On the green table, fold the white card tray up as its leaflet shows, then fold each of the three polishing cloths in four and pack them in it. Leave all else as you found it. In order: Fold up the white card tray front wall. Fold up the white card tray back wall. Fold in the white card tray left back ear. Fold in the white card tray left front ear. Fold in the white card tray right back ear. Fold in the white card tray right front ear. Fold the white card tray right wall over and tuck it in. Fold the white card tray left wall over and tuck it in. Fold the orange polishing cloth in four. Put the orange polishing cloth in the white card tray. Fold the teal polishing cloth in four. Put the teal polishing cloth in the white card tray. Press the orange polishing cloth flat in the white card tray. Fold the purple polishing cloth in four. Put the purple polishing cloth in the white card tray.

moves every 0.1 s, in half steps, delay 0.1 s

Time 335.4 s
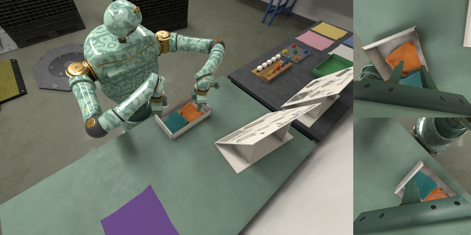C555 R480672372501600500496500600000e422638333 L532679391498600501509501400042e557628457

R501498490500480500500e496496498 L505504516500478496500
R502498492500480500500e496488498 L501504516501478497500
R503496493500480500500 L496506519499478498500
R506496494500480500500 L491508520499476498500
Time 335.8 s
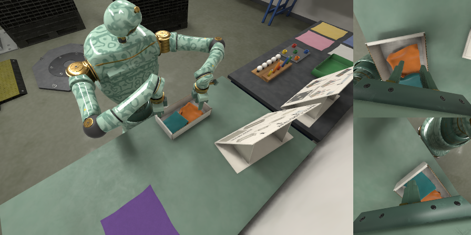C555 R480671370501600500480500598000e421637332 L532680394500600500526500403042e558628461

R507498496500480500500 L491510520500476500500
R507498493500480500500 L491510520501478502500
R507498493500480500500e503492501 L490510521500478500500
R507496496500480500500 L490510521500478500500
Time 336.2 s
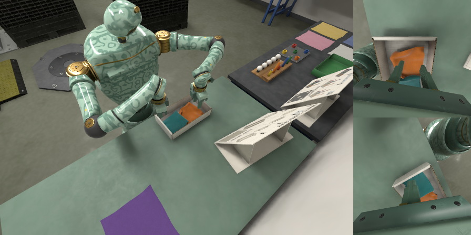C555 R482671368500600500465500594000e422638332 L531682398500600500543500410042e559628464

R506496494499480498500 L490510521500478500500
R507498493499478498500e503498501 L490512518500478500500
R507498493500480500500e503490501 L492520514500482500500
R507496493500480500500 L494530513500486500500
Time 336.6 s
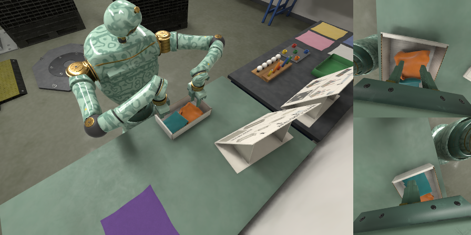C555 R483671367501600500451500587000e422636332 L529685402501600500557499418042e559629467

R507496496500482500500 L496534509
R503498498500486500500 L498534504
R502498496500490500500 L500528500
R502498496499492498500 L500520500
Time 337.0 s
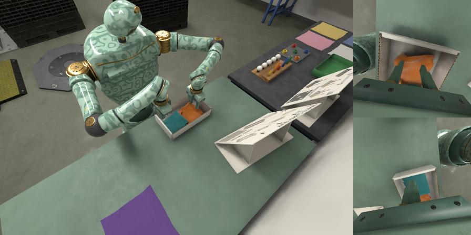C555 R485670366500600500441500581000e423636333 L528692404501600500561500420042e559632469

L500510500500500500500
L498502501
hold
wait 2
L498504501
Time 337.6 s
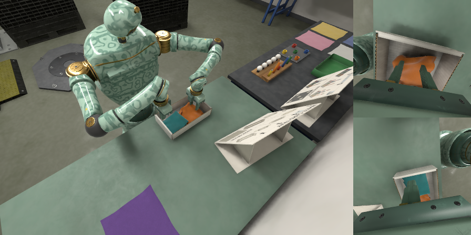C555 R485670365501600500439501579000e423637333 L528694404500600500561500420042e559634469

L498508501
L500508500
L500508500
L498508501
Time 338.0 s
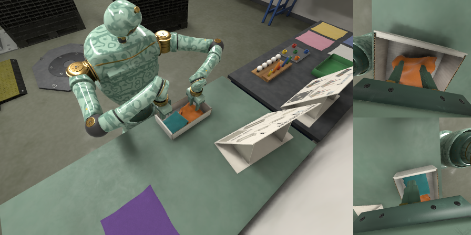C555 R485670365501600500439501579000e423637333 L528696404500600500561500420042e559635468

L498508501
L500508500
L500508500
L498508501
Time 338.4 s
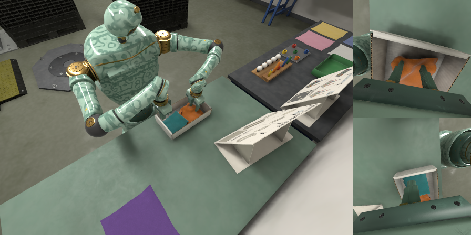C555 R485670365501600500439501579000e423637333 L528698403500600500561500420042e559636468

L498508501
L500508500
L501508502
L501508502
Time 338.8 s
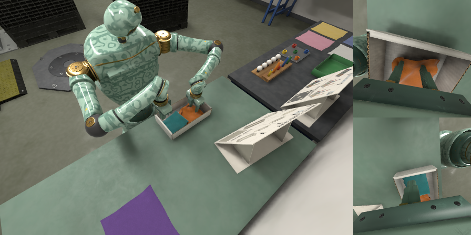C555 R485670365501600500439501579000e423637333 L528700403500600500560500420042e559637468

L498508501
L498506501
hold
hold
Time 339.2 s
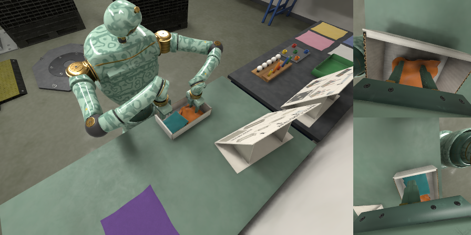C555 R485670365501600500439501579000e423637333 L528701404500600500561500420042e559638468

hold
hold
L500500500
L500502500
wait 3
L500502500
hold
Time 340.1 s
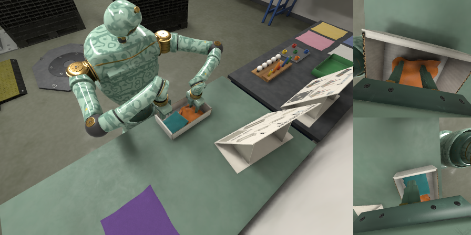C555 R485670365501600500439501579000e423637333 L528701404500600500561500420042e559638468

L498502501
hold
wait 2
L500490500
L500480500
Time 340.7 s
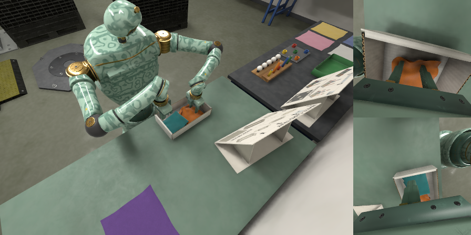C555 R485670365501600500439501579000e423637333 L528702404500600500561500420042e559638468

L500470500
L498462501
L498454501
L499450498
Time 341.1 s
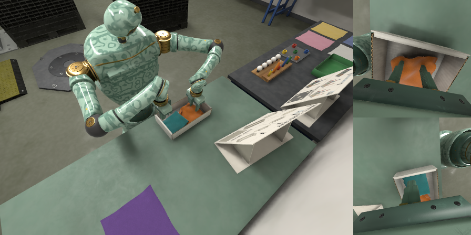C555 R485670365501600500439501579000e423637333 L528696404501600500561500420042e559635469

L501450494
L502452489500498500490
L503456482
L504460473501500502489
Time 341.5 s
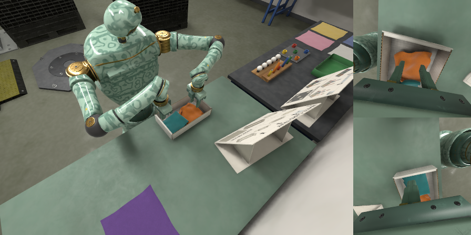C555 R485670365501600500439501579000e423637333 L529685402501600500561500421032e559629468

R498500501 L506464468
L507468462500500500490
L508468460
L506468461498500501495
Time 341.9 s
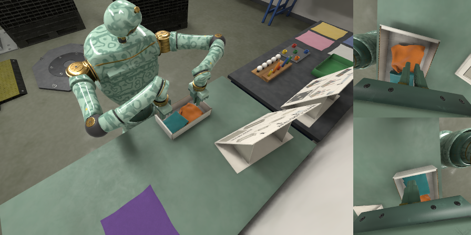C555 R485670365501600500439501579000e423637333 L530678395500600500561500421011e558624462

L506472465
L506478472499500498495
L503482479
L503486486
